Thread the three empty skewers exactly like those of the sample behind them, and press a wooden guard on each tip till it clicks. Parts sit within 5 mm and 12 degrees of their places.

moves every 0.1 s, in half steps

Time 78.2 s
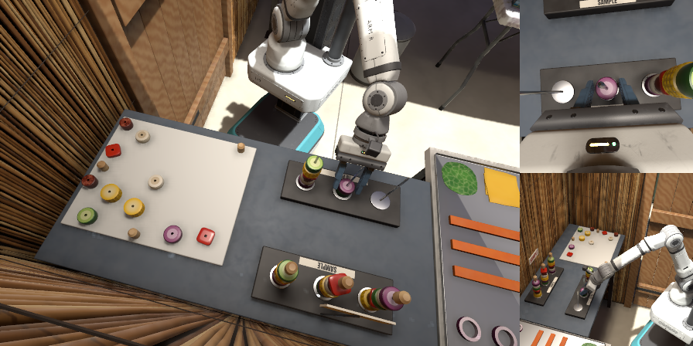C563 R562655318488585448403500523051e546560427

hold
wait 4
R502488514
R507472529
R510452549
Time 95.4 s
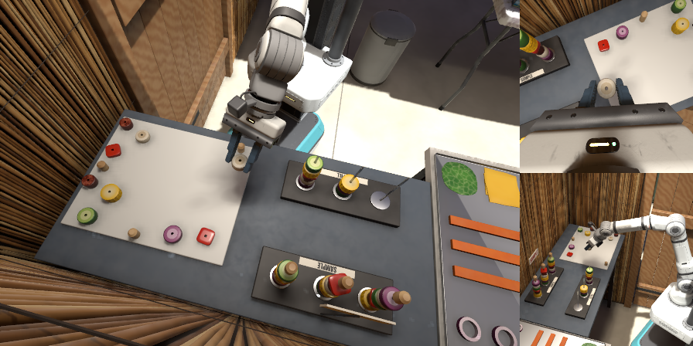C563 R497629319472585454414499551035e527556435

R615464497500482498500
R615470495500480500500
R615474495500480500500
R617480495500482500500
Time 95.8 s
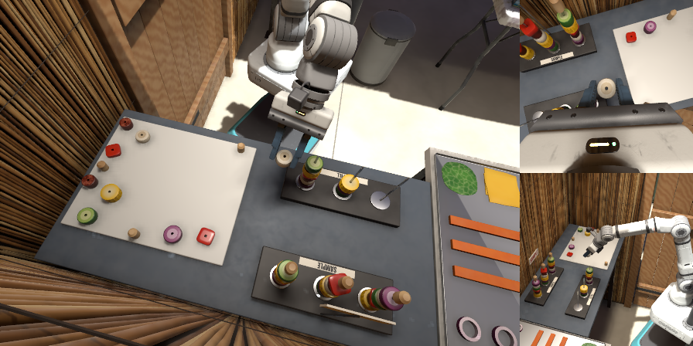C563 R520623319478585451408499540035e533554439

R619486496500486498500
R619494498500488498500
R617500496500488500500
R613506497500486500500
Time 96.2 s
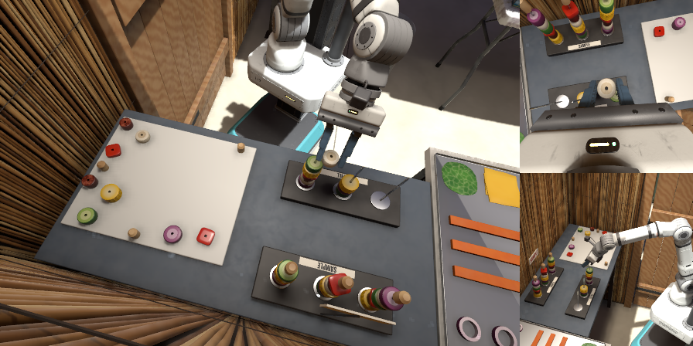C563 R542621318483585450405500532035e539555438

R603510497500486500500
R577510497500490498500
R550508498502494498500
R524502498
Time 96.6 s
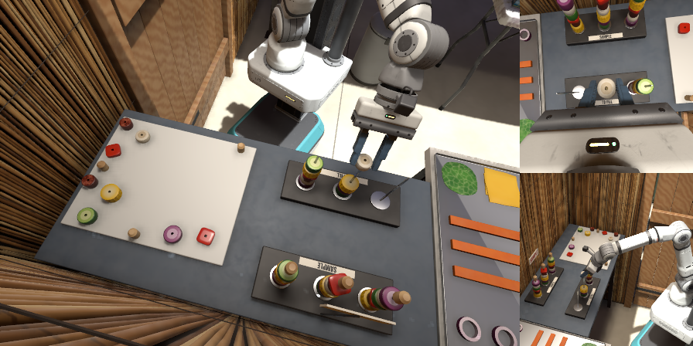C563 R561623318487585449403500524035e543556436

R510500500500498500500
R500500500
hold
hold
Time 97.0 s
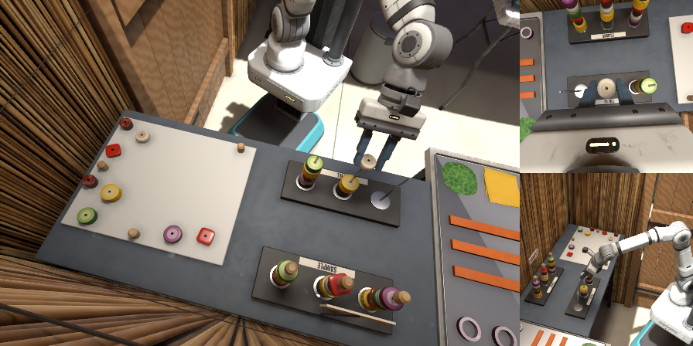C563 R562623318487585449403500523035e544556436

hold
R500504500
R500512500
R500520500
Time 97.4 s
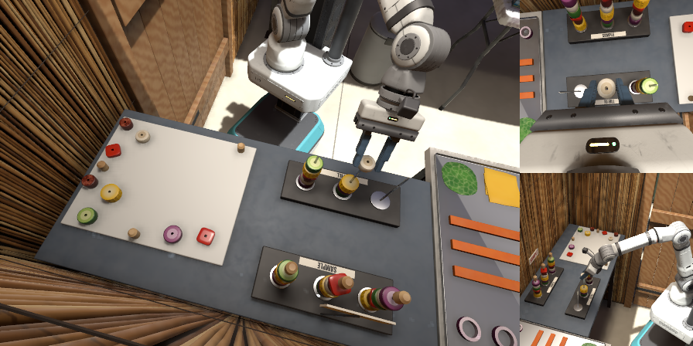C563 R562625318487585449403500523035e544556436

R500528502
R500544502
R500562500
R500574500
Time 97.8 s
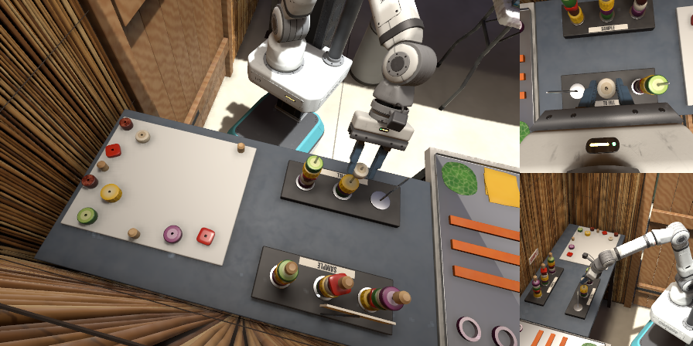C563 R562633318487585449403500524035e544557434

R500572500
R500554500
R500534500500500500513
R500514500
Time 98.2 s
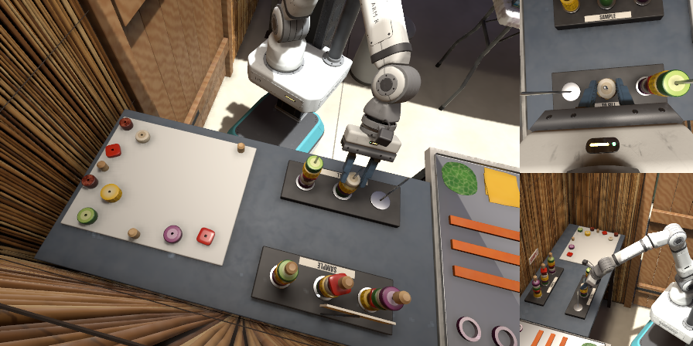C563 R562644318487585449403500524035e545559431

hold
R500500500
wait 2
R502484510
R503468520
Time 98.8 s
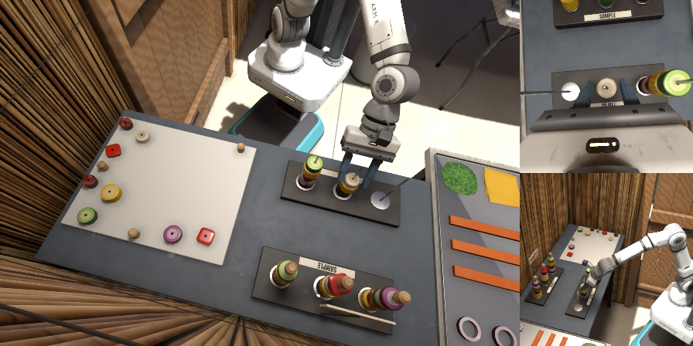C563 R562644318487585449403500524048e545558431

R502452534
R493448542500500500497
R466460548500508500500
R436478553500514500500
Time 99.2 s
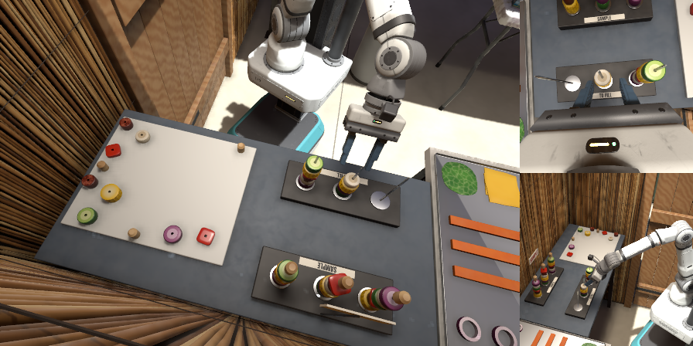C563 R560635326487585449403500525045e542554441

R412496555500520500500
R400500557500520500500
R394502556500520500500
R393504552500518500500
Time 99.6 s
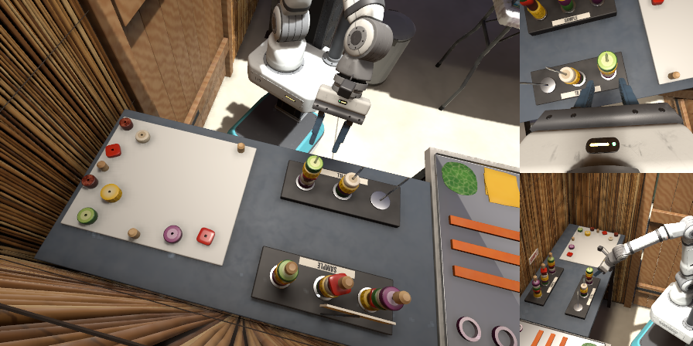C563 R541634337480585451407500538045e537551452

R393508549502516500500
R390510545502516502500
R387512539500520502500
R386514533500526500500
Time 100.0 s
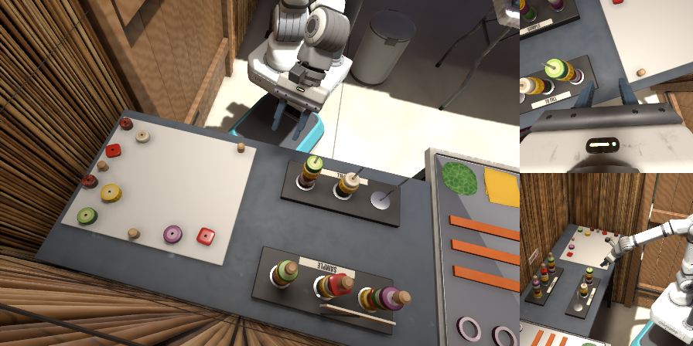C563 R521636346475585453412500547045e533549459

R387516529500528500500
R385516526500526502500
R384516524500524502500
R384518522500522502500
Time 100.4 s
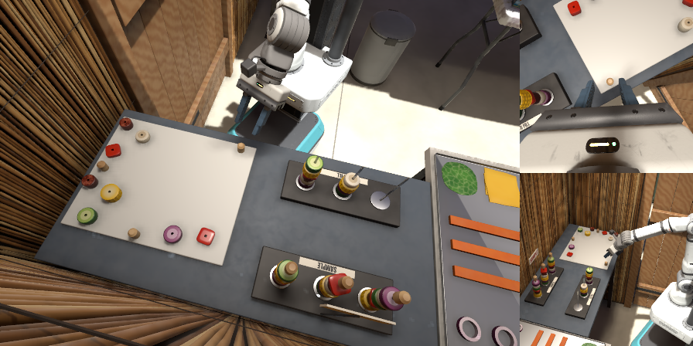C563 R495640352467585459423500564045e530550459

R386520519500520500500
R384518522500520500500
R384518522500522502500
R384518522500522502500
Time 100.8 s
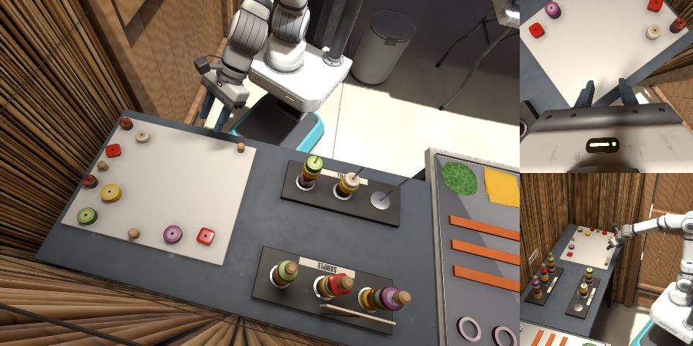C563 R472644356461585464433501574045e525551454

R386520521500522502500
R384518522500520500500
R386518521500520500500
R386518519500522502500
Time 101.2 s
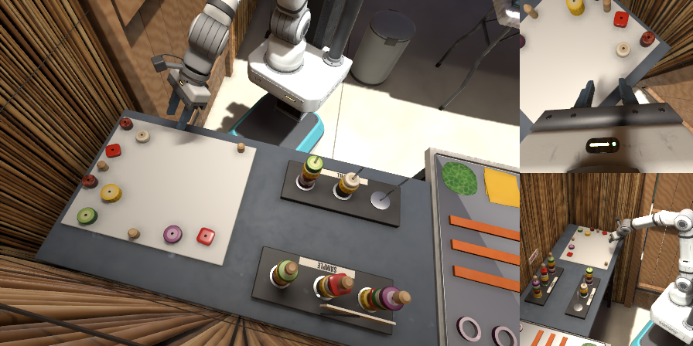C563 R451647360457585469442501582045e517553448

R386518521500522502500
R386518521500520502500
R390516523500520500500
R402516519500518500500
